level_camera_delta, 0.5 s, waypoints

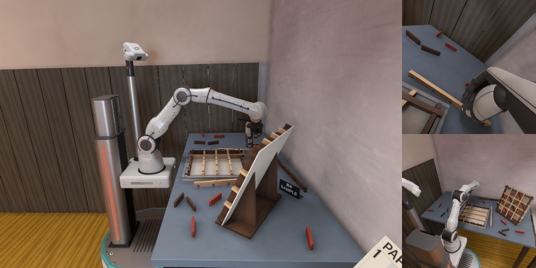R 299 493 1363, 1 100 7, 13 -7 99, 12, tips 21 50 177, 33 83 178, 9 83 178, -14 57 93, -30 56 84. Base. Camera 554, -1 29 96, 100 3 0

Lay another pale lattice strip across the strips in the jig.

R501533502500500500501t500500500i500500500m500499500r500500500l500500500
